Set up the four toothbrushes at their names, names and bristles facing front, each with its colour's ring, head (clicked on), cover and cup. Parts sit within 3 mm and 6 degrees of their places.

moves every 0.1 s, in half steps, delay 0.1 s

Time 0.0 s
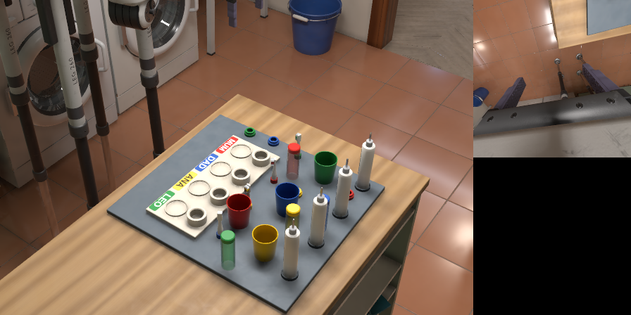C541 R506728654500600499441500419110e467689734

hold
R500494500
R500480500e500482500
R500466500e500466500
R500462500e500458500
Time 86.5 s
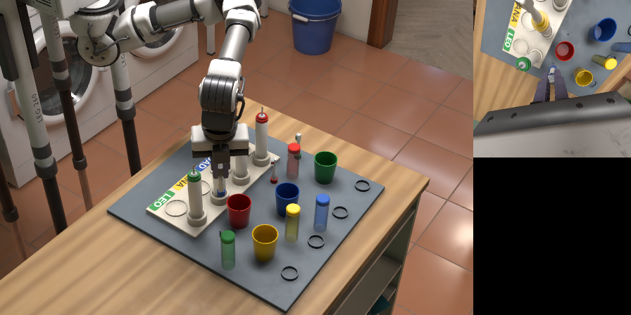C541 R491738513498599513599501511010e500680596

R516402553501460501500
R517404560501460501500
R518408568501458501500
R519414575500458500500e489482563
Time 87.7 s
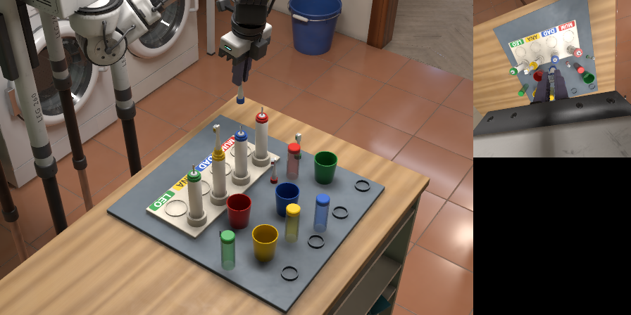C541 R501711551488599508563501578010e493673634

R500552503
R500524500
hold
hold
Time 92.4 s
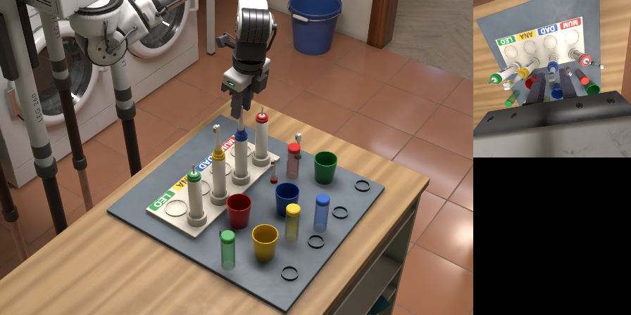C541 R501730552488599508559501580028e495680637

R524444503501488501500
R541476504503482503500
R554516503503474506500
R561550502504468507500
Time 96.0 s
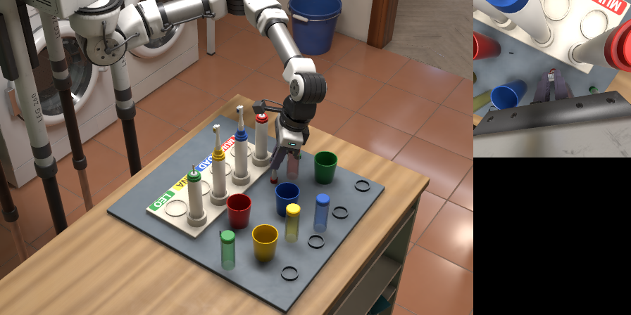C541 R521771553471596499498501600010e502701636

R499438501500502500500
R495416507500506500500
R494400514500514500500e487460506
R492388521500524500500
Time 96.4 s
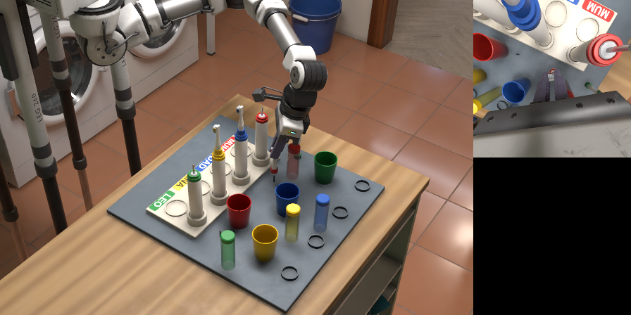C541 R521760553471596499499501600010e501695636

R490384522500530500500
R489382523501534501500
R489384526501536501500
R487384528501538501500
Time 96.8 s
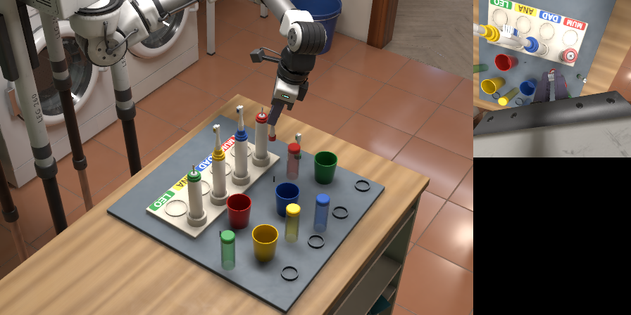C541 R519737558472596504518501598010e497686637

R486386529500536500500
R487392530500534500500
R487416530501528501500
R487452528501522501500
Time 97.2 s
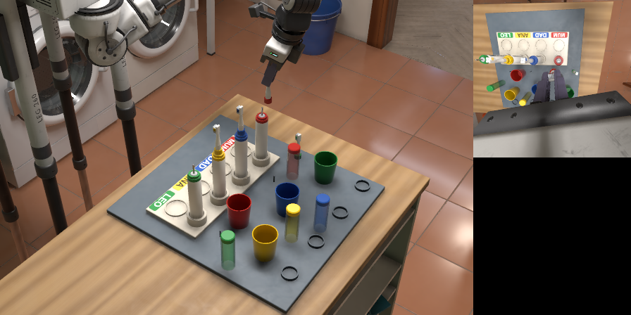C541 R516715564474596511543501591010e493677637

R489500523501518501500
R492546518500518500500
R495572510500514500500
R498574504500510500500
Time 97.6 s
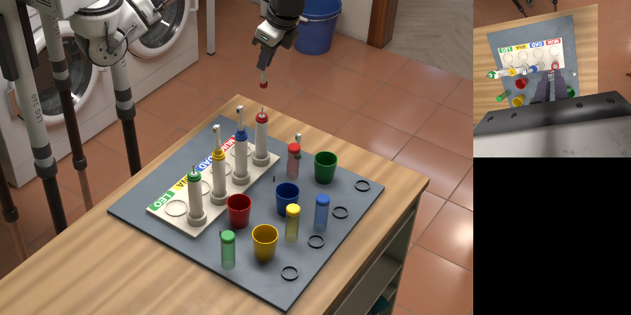C541 R514712569475596515555501583010e492677640

R500552500
R500526500
hold
hold
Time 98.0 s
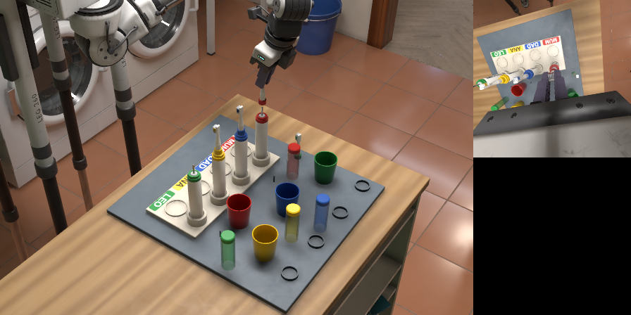C541 R513723569476596517559501581010e494682642

hold
R500512500
R500524500
R500532500
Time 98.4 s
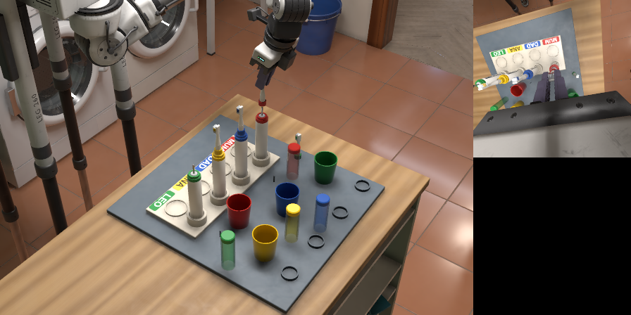C541 R513724569476596517559501581010e494682642

R500530500
R500528500
R500530500
R500534500
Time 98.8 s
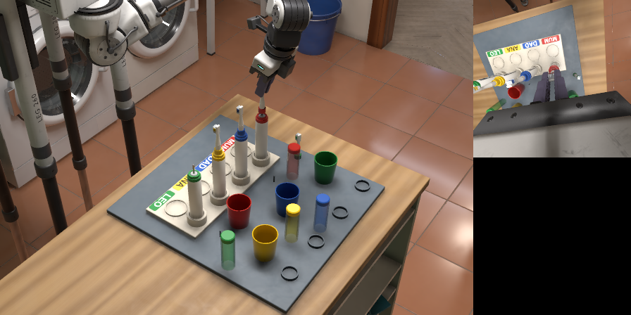C541 R513730569476596517559501581010e494684643

R501536501
R503536500
hold
R500516500
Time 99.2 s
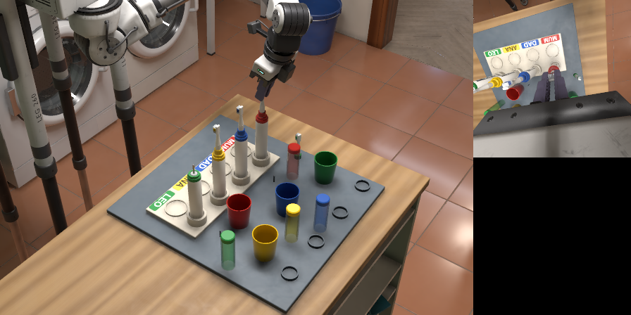C541 R513732569476596517559501581010e495686643

R500508500
R501504501
R501502501
R500500500
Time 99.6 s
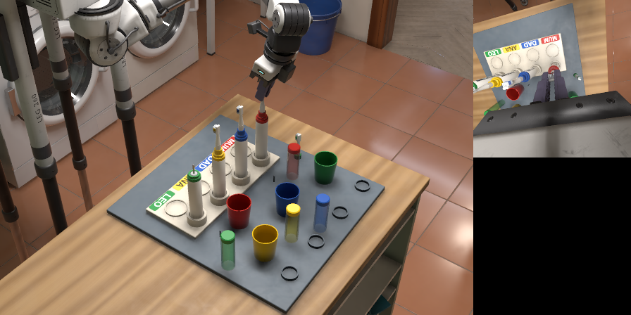C541 R514732569476596517559501581010e495686643

R500500500
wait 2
R500494500
R500490500
R500490500
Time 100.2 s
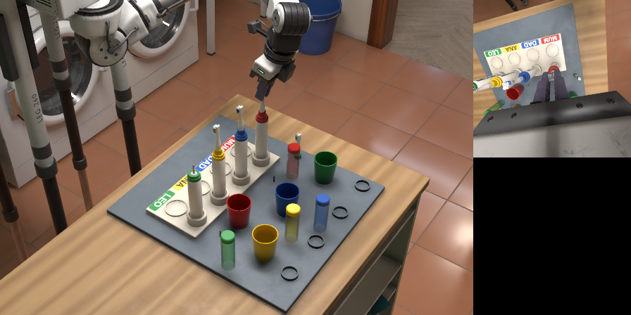C541 R514731569476596517559501581010e495686643

hold
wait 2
R500504500
R500508500
R500508500
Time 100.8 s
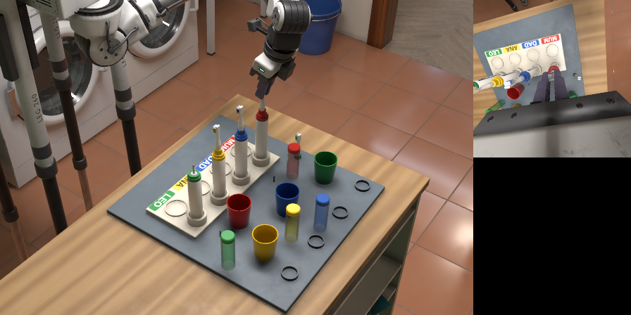C541 R514730569476596517559501581010e495685643

R500504500
R500502500
hold
R500500500
hold
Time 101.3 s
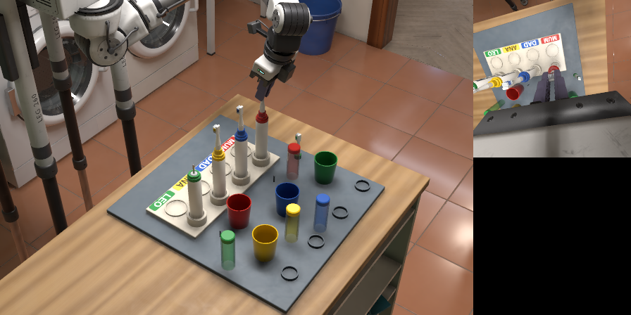C541 R514732569476596517559501581010e495686643

hold
hold
hold
hold
hold
R500502500500500500518
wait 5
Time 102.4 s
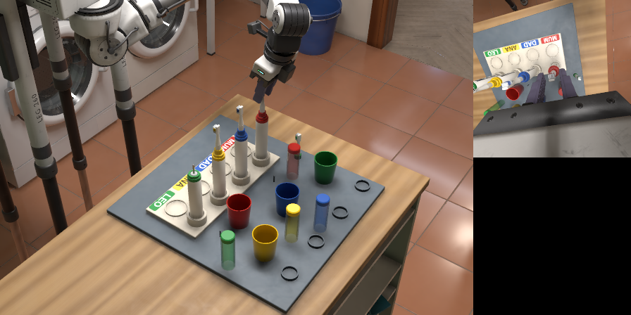C541 R514732569476596517559501581028e495686643

R499488501
R500468500
R503448500
R508434500499502499500
R521442505497504497500
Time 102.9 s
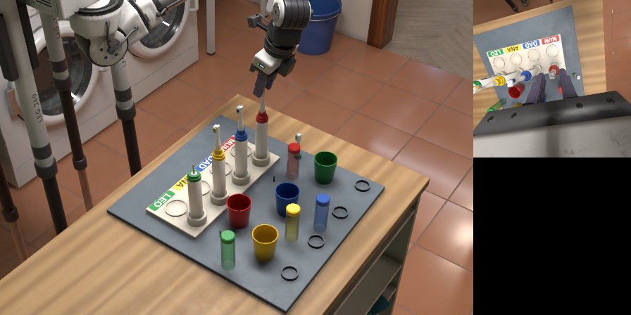C541 R514726569476596516559501581028e494683643

R538468512495506494500
R556508520493510493500
R568544522491514490500
R570572521488516487500
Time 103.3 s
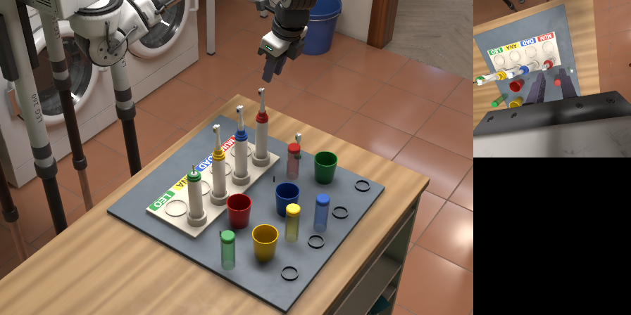C541 R520720571480597514562501578028e493681643

R564588518488516484500e501538531
R550598514487518485500e495532534
R538604509487518485500e494536535
R527608506486516488500
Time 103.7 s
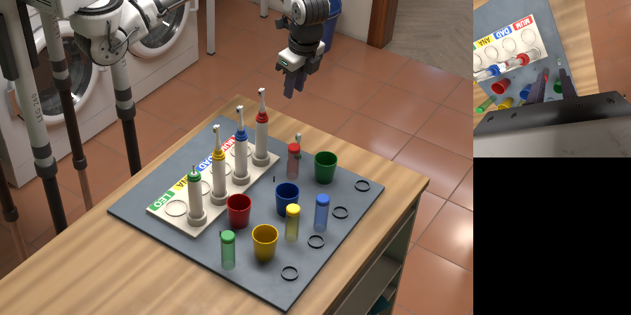C541 R533736575491599508571501571028e494689648

R518606502488514489500
R511594501489512491500
R504574499
R501546499497504497500
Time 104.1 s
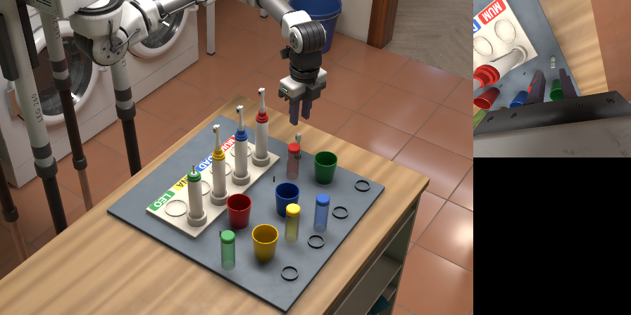C541 R538757575499600500578501563028e493700654

R500522500
hold
hold
hold
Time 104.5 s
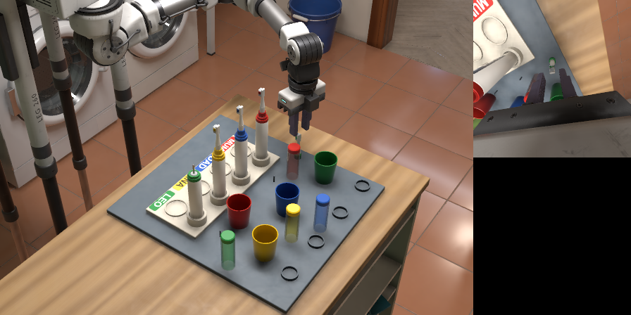C541 R538763575500600499579501562028e493703655

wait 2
R500504500500502500500
R501510499500506500500
R501524499
R500534500
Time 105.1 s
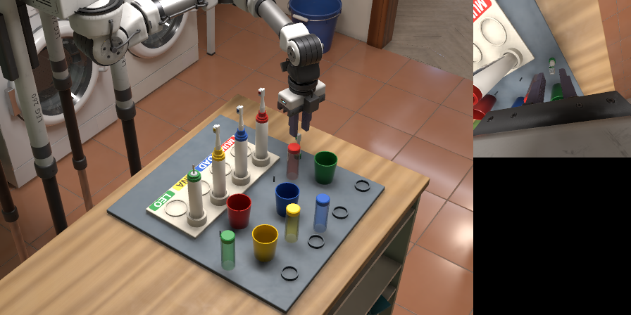C541 R538764575500600499580501560028e493704655

R499538501
R500532500
R500518500
hold
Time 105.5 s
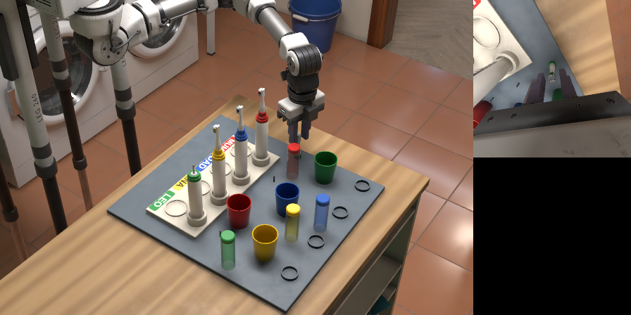C541 R538771575500600499580501560028e494707655

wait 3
R500500500500502500472
hold
R500500500500500500500
hold
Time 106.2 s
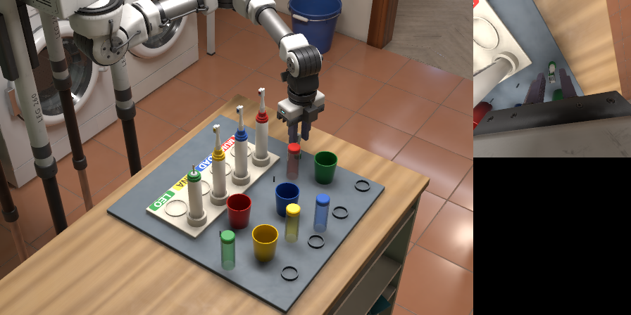C541 R538771575500600499581501559028e494707655

hold
hold
hold
hold
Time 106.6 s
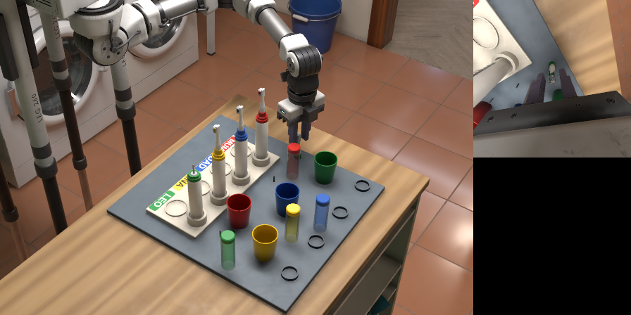C541 R538771575500600499580501559025e494707655

hold
hold
R500488500
R500468500
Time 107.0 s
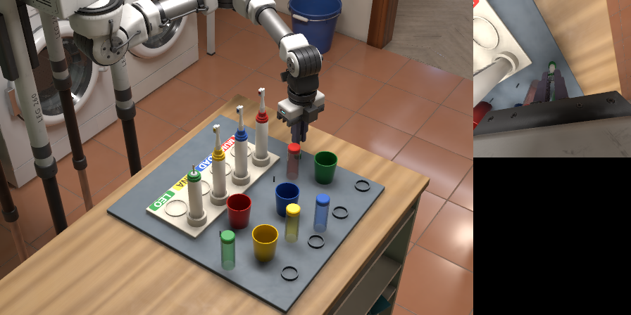C541 R538771575500600499580501559010e494707655

R500444500
R500424500
R499408499500498500500
R497396497500496500500
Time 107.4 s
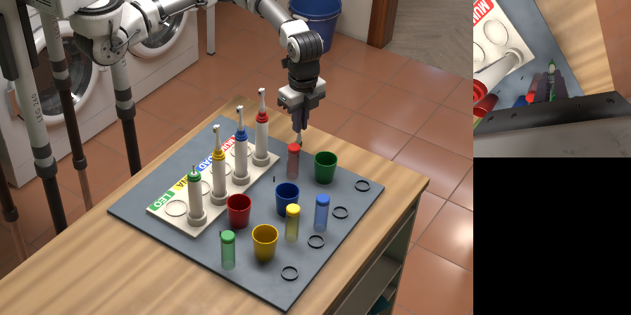C541 R538759575500600499580501559010e493702655

R492390491500494500500
R485390484500494500500
R474396475501492501500
R464402465501490501500
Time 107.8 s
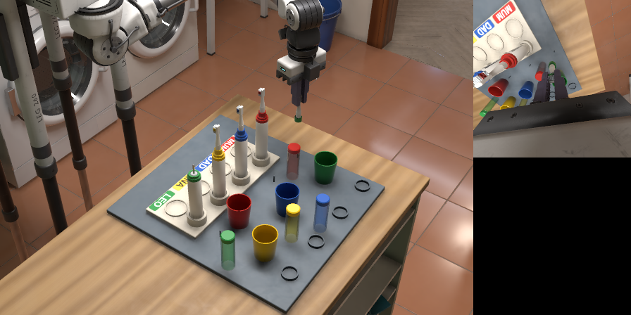C541 R536737573501600499578500562010e492691653

R451410455500490500500
R442420447500492500500
R435432440500492500500
R431444435500492500500
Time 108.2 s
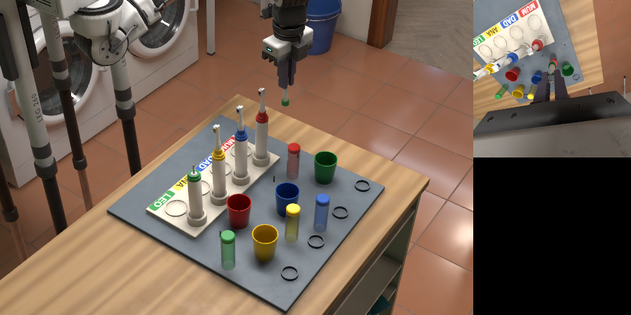C541 R525720564500600499574500567010e491680647

R426450432499490501500e505470455
R424452431499490501500e517490447
R426452429500490500500e517490441
R426454429501490501500e509478438
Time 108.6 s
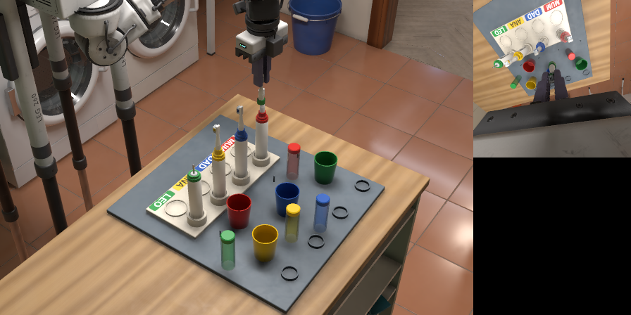C541 R512711552500600499570501572010e492674638

R423456429500490500500e512484433
R422462428499492501500e509486430
R420474426500492500500e505484428
R420488426500490500500e509494420
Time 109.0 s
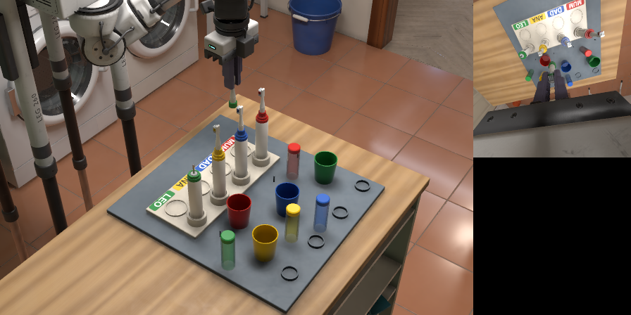C541 R497702538500600499565501576010e494671625

R422512428500492500500e513506424
R430542434499492501500e514516434
R445568447499494501500e523540445
R461588465499494501500e528554462
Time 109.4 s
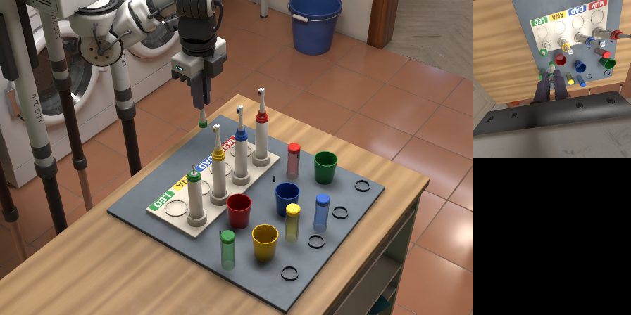C541 R480705522500600500560500580010e496671610

R477590480e522548480
R489576491e514532495
R497548497e510520499
R500522500e506510500
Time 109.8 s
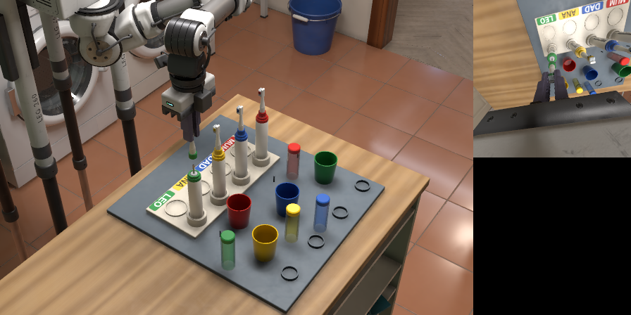C541 R476720519499600499558501581010e500680605

hold
hold
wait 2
R500512500
R500526500
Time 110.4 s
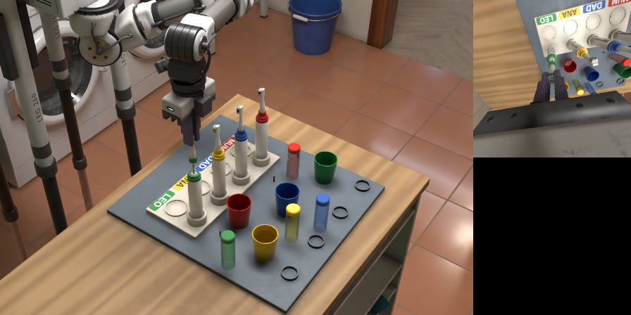C541 R476723519499600499558501581010e501681605

R500532500
R500528500
R500528500
R500532500
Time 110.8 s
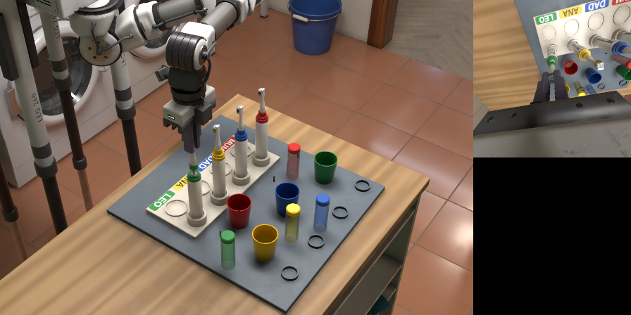C541 R476728519500600499558501581010e502683605

R501536499
R501536501
R501536501
hold
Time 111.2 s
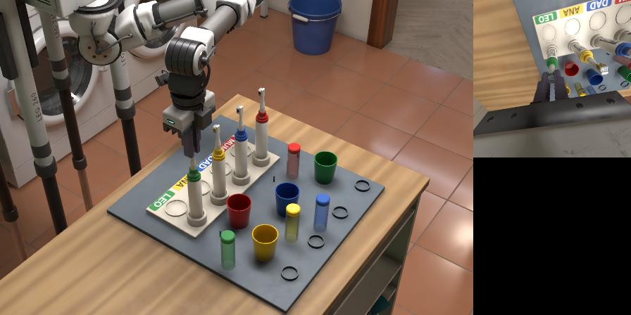C541 R476732519500600498558502581010e502684605

R501516499
R501508499
R501504499
R500500500
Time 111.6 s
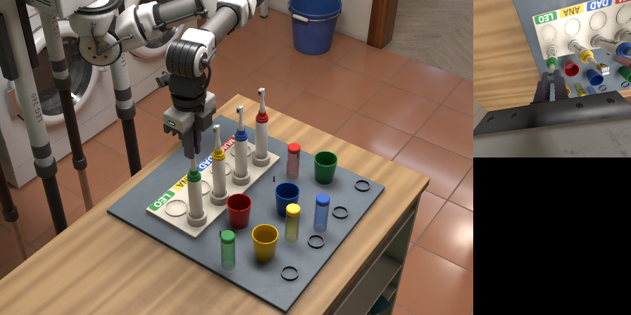C541 R476732519500600499558501581010e502685605

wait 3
R500494500
R500490500
R500490500
hold
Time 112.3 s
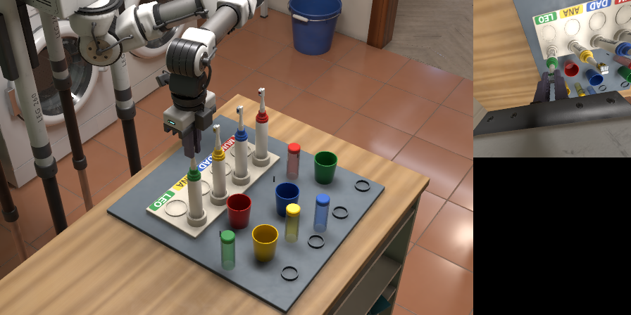C541 R476731519499600499558501581010e502684605

hold
hold
R500504500
R500508500
R500508500
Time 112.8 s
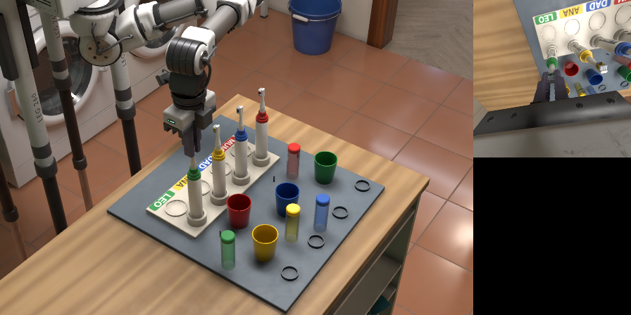C541 R476731519499600499558501581010e502684605

R500504500
hold
hold
R500500500500500500534
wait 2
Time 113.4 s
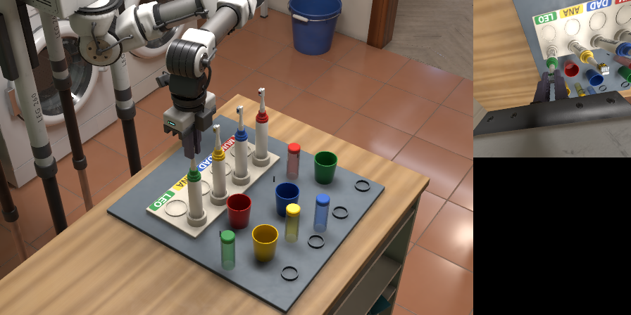C541 R476732519499600499558501581010e502684605

hold
hold
hold
R500496500
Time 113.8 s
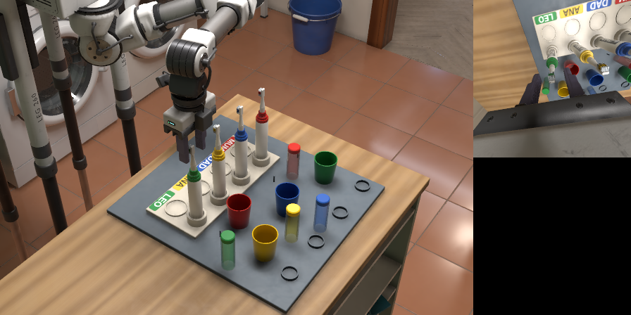C541 R476732519499600499558501581044e502684605

R500478500
R501456499
R506444489
R513450475500502500500
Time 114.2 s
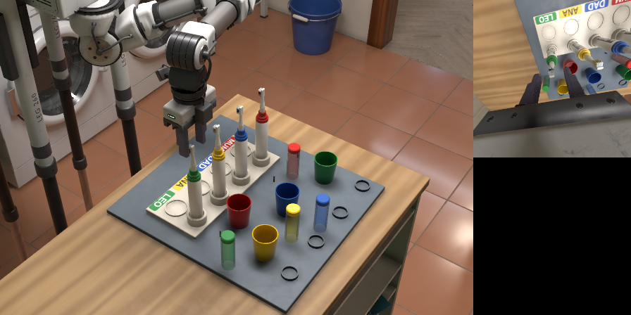C541 R476728518499600499558501581044e502683605

R525484456501506499500
R534522442500510500500
R541558431500512500500
R544578429500514500500
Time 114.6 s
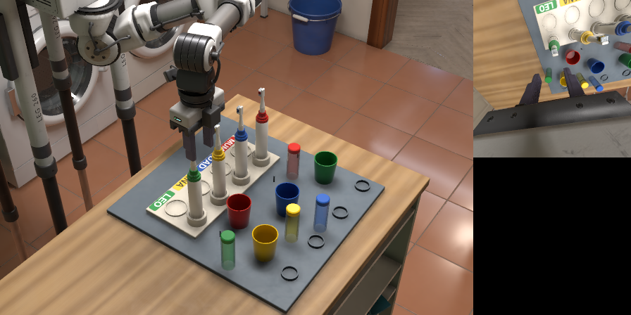C541 R481725509499600499562501578044e501681598

R541588429500514500500
R539592433499514499500
R536594438499514499500e504562451
R533592444499512499500e501558453
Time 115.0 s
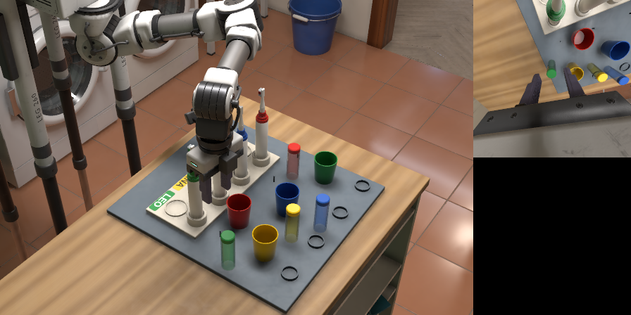C541 R490742495499600500569501572044e502691586

R524580457499508499500
R516562475499504499500
R506536489
hold
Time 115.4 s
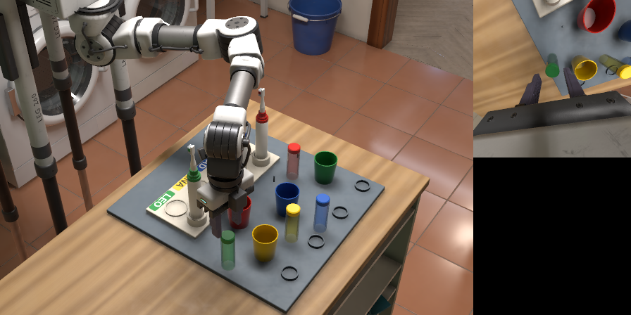C541 R494756488500600500573501569044e502700579

hold
hold
hold
R501520501
R501540501
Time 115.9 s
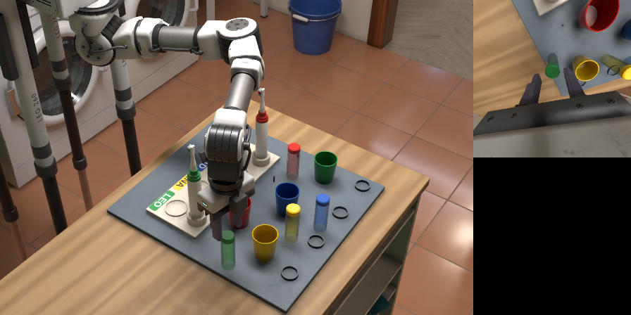C541 R494757487500600499573501569044e502701578

R501548501
R500538500
R500522500
R500510500
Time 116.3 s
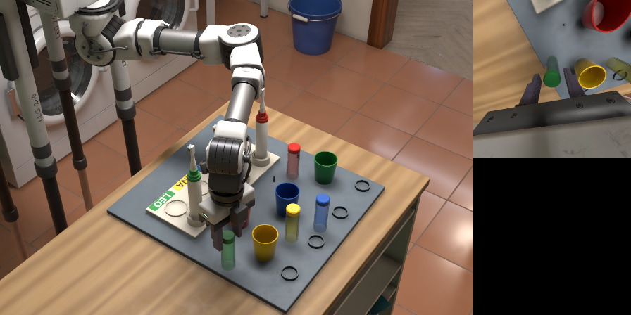C541 R494766488500600499573501569044e503705578

hold
hold
hold
R500500500500500500482
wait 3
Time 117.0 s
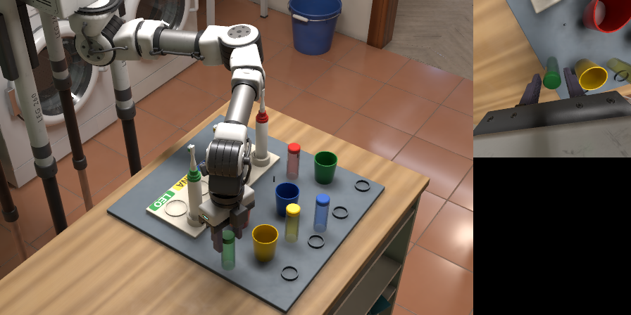C541 R494766488500600499573501569044e503705578

hold
hold
R499488501
R497466505
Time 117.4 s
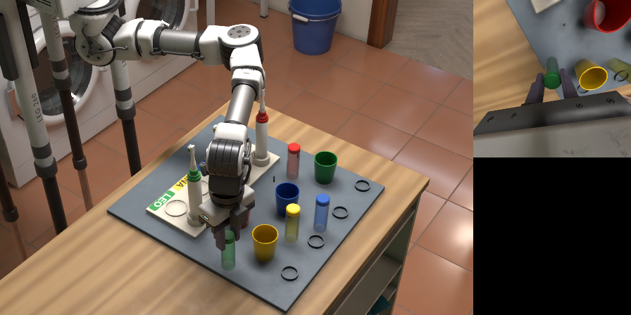C541 R494766488500600499573501569030e503705578

R492440512
R486418523500502500500
R480406531500506500500
R480400537501506501500
